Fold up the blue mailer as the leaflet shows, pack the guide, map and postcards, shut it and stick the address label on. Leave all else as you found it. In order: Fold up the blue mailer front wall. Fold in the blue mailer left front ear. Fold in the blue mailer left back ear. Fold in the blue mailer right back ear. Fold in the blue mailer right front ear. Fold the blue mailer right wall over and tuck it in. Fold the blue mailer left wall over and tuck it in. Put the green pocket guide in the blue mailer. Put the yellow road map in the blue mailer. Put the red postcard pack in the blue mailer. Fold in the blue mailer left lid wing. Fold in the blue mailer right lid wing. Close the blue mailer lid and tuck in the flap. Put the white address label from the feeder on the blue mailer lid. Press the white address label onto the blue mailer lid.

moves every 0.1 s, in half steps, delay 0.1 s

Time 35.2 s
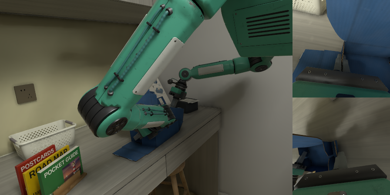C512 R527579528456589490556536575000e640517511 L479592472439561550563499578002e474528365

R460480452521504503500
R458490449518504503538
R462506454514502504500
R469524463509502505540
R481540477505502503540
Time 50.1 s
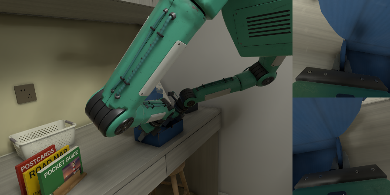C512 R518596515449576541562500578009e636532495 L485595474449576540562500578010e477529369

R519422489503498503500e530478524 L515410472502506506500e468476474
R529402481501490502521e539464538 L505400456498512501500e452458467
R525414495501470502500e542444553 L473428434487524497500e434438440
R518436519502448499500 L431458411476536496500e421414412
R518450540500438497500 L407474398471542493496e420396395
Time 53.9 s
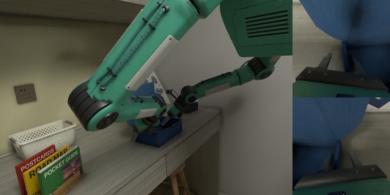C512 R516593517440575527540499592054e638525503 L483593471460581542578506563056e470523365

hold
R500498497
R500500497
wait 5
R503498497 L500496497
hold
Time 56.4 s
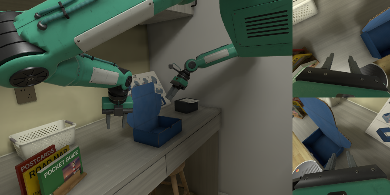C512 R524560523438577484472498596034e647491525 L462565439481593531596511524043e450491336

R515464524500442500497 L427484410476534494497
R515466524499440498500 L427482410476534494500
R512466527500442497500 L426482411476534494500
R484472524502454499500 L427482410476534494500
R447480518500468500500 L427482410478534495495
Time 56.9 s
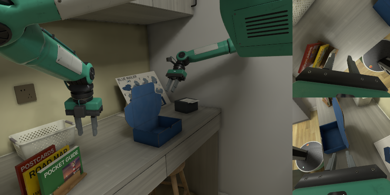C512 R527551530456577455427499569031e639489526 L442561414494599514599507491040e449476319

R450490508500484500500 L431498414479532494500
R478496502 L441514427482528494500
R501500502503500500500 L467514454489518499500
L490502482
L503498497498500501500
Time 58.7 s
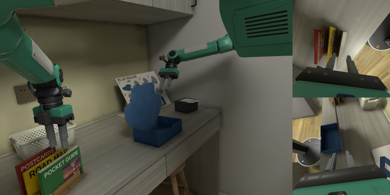C512 R519549532461578450420499560031e625489525 L427562397500600500595500468035e451471313

L504548499e494516521
Re493494501 L503556497
L502548499
L504530499
hold
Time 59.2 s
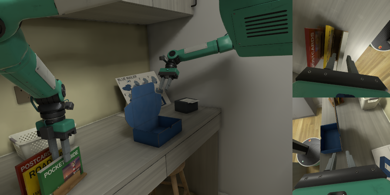C512 R519549532461578450420499561031e625488526 L427574397500600500594500467035e450474317

hold
L502496499500500500473
hold
hold
hold
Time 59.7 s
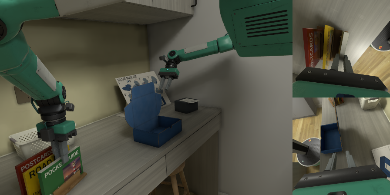C512 R519549532461578450420499560031e625488526 L427574397500600500594500467014e450475317

hold
hold
L503452500500500500494
L504406502
L508386506501502502500
L517392514501502504500
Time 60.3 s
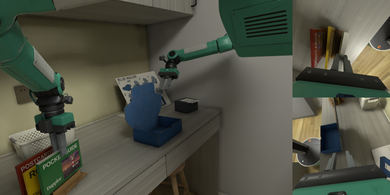C512 R518549532461578450420499560031e625488526 L427565397500600500594500467014e450471314

L536418537505502509500
L560448562507506515500
L574480576510508518500
L580502584510508518500e482530557
L582514585510508518500e481538571
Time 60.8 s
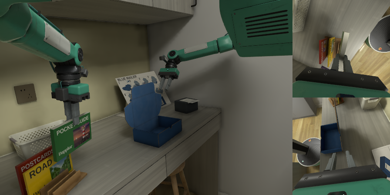C512 R519549532461578450420499560031e625488526 L439547409489599505592512463014e450469315

L582514585511508519500e484544578
L582514583511508519500e488548583
L585514583511510519500
L585514583511510519500
L582512583511508519500
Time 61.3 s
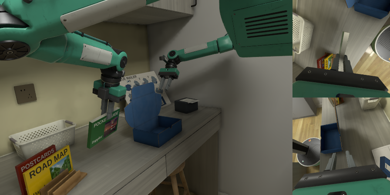C512 R519549532461578450420499560031e625488526 L461552432473595516585532458014e446482336

L582514583511508519500
L583514584511508519500e522552614
L583512584511508519500
L582512583511508519500
L584512581511508519500
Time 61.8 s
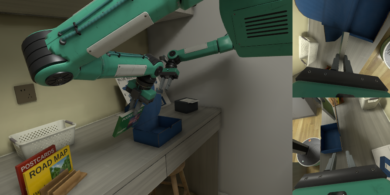C512 R519549532461578450420499560031e625488526 L482556455457586528574551457014e451497366

L582512583513510518500e553536607
L581514581511510519500e559530605
L578518578511508519500e565530597
L564536567512506521500
L544558552515506521500
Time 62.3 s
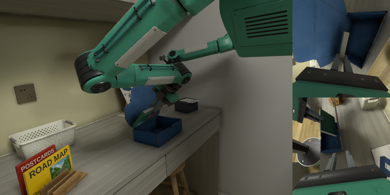C512 R519549533461578450420499560031e626488526 L504561478445573540560568457014e467507394

L517574530514504520500
L497580513513502515500
L488568502508500509500e524524501
L490550498503500503500e514514501
L495526497
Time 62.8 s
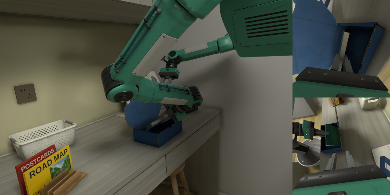C512 R519549533461578450420499560031e626488526 L509579487435559548547581465014e479517401

hold
hold
hold
hold
L500498497501500502500
L499498498501500502510
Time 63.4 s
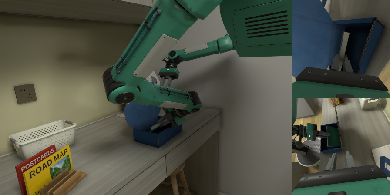C512 R519549533461578450420499560031e626488526 L509583487435559549547581464014e480518401

L500498497500500500506
hold
hold
L499500498495500494514
L497504500486500483500
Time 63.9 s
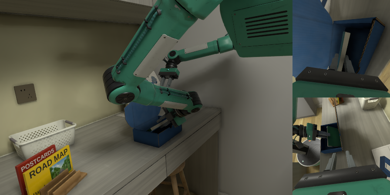C512 R519549533461578450420499560031e626488526 L509583487436560548547580464020e480518401

L496508501481500474523
L496514501478500471500
L496518501477500470513
L494520502477500470500e488486502
L496526501477500470506e493488504
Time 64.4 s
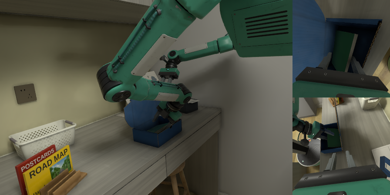C512 R519549533461578450420499560031e626488526 L508587488454582534565558451063e477516400

L496526501478500471500
L500498497484500477500
L503444495
L503404487497500497500
L498396478497500497500e462458495
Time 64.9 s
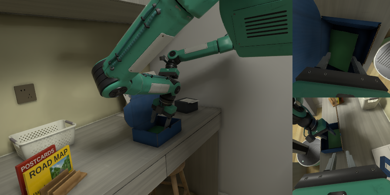C512 R519549533461578450420499560031e626488526 L507583488471593522574537444070e474512400

L479412463496500495490
L453436438492500491500
L435458416488498486490
L427474407487498485500
L425480407489500483491
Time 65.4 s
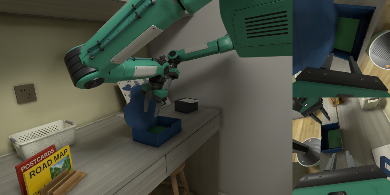C512 R519549533461577450420499560031e626488526 L499565475477596517576528442050e460502388

L425482407489500483500e455462402
L423484408487498485495e462458407
L421484412490496488500
L418488417492492491500
L412494420495490494500
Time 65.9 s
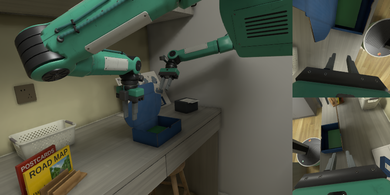C512 R519549532461578450420499560031e626488526 L476560448492600506581510441036e449492361

L408496423496488495500
L408496423497486497500
L407496426499486498500
L407496426497486497500e500466438
L410496427497486497500e502466443
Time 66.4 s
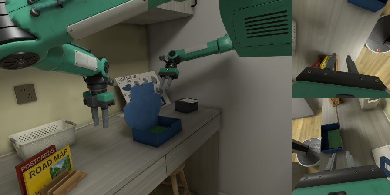C512 R519549532461578450420499560031e626488526 L450559428496600503587505451036e447484337

L409496425499486498500e505470449
L409496425499486498500
L409496425497486497500
L415506430497488497500
L425522438499490498500
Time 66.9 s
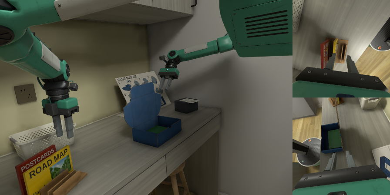C512 R519549532461578450420499560031e625488526 L424559408499600500593501463036e448476322

L447524455499492498500
L479510481
L499500498
hold
hold
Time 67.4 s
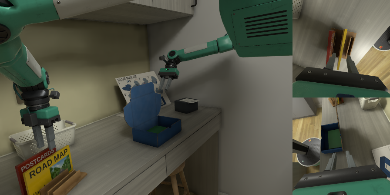C512 R519549532461578450420499560031e625488526 L415563400500600500595500467036e449475319

hold
L503522497
L503548497500502500500
L503556497
L502548499
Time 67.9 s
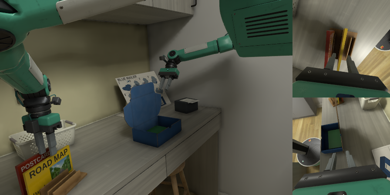C512 R519549532461578450420499560031e625488526 L415570400500600500594499467036e449477321

L503528500
hold
hold
L504498499500500503464
hold
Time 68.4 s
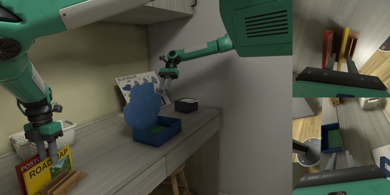C512 R519549532461578450420499560031e625488526 L415576400500600500594499467036e449480323

L502498499500500500500
hold
hold
hold
L503450500
L504402502e496458480
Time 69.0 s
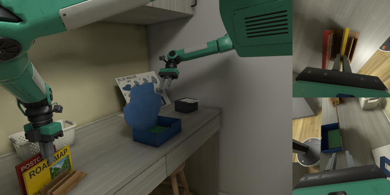C512 R519549532461578450420499560031e625488526 L415576400500600500594500467008e449481323

L505382503
L515388511501502502500
L541412534503508503500
L566440557502512506500
L581472573502514506500
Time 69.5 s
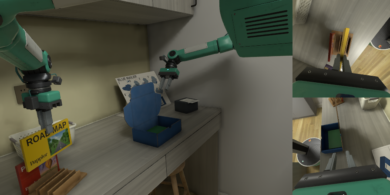C512 R519549532461578450420499560031e625488526 L419550403498600501593502464008e449471317

L589492579504516507500
L595500582505518509500e486522556
L595502580506518508500
L594502578505518506500
L595502580505516509500
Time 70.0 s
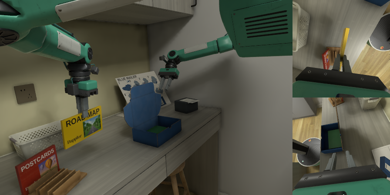C512 R519549532461578450420499560031e625488526 L442547425491599505586510451008e446476329

L594502581506516510500
L594506581509514511500
L591514581513508515500e506538591
L589520579516504523500
L589522579519502526500
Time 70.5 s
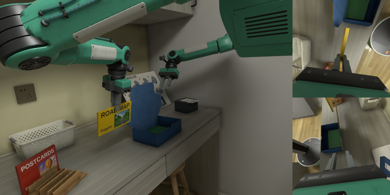C512 R519549532461578450420499560031e625488526 L467549447482597514578523441008e446486352

L588526578522502526500
L588526578522502526500
L585524577522500526500
L587524579522500526500e562550605
L585526577520500527500e569544604
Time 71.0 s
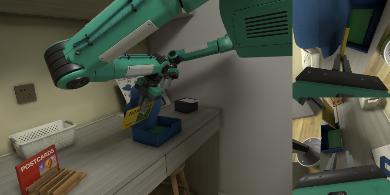C512 R519549532461578450420499560031e626488526 L491556469459586531568552448008e456501378

L577536571522500529500e574544592
L563550562523500528500e573544572
L530566542520502525500
L501580520515502521500
L490572506510502512500
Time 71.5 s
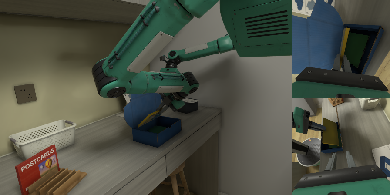C512 R519549533461577450420499560031e626488526 L509569487439565546551576461008e475513400

L490552501504500505500
L492528496
hold
hold
hold
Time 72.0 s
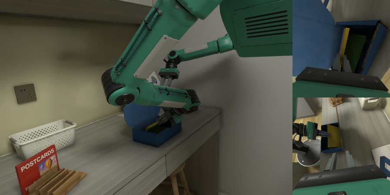C512 R519549533461578450420499560031e626488526 L507581489436559549547581464008e480519399

hold
L499498498
L499498498501500502510
L499498498501500502506
L500498497500500500500
hold
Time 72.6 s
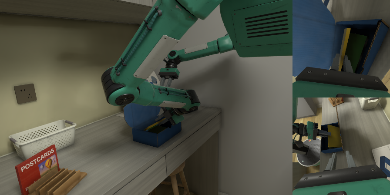C512 R519549533461578450420499560031e626488526 L507581489436559549546581464014e480519399

L499500498495500494520
L496500501486500483500e486484502
L494504502480500473526
L494510502477500470500
L497518500477500470514
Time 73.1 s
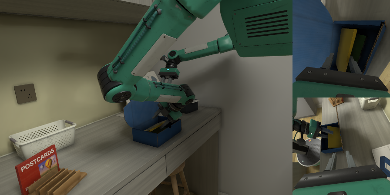C512 R519549533461578450420499560031e625488526 L506582489445573542557569455050e477516399

L496518501478500471500
L496522501477500470505
L497526500477500470500
L500496497484500477500
L503442495492500491500e480472507
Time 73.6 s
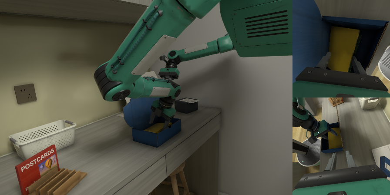C512 R519549533461578450420499560031e626488526 L505588490469592524573539444070e476515399

L503404487497500497500e467458504
L496394477497500497500
L474412454495500494489
L450444427491500489500
L430470407487498485490
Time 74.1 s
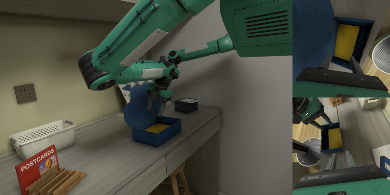C512 R519549533461577450420499560031e626488526 L504566485473594521574534442059e466505396

L425482401486498483500
L424488399486500483491
L424488402489500483500e456462401
L419488406490496485496
L411490412491494489500
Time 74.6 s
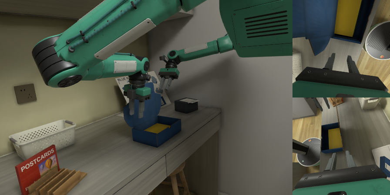C512 R519549532461578450420499560031e626488526 L481561457489599509579514440036e452497369

L405494420494490492500
L400494430496488495500
L397496432497488497500
L397494432497486497500
L397494432497486497500
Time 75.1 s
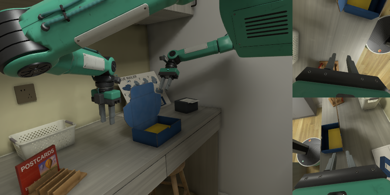C512 R519549532461578450420499560031e626488526 L457559438495600504584507446036e447488345

L398494434497486497500e497468453
L398494434497486497500
L398494434499486498500
L400494433499486498500
L401492434497486497500
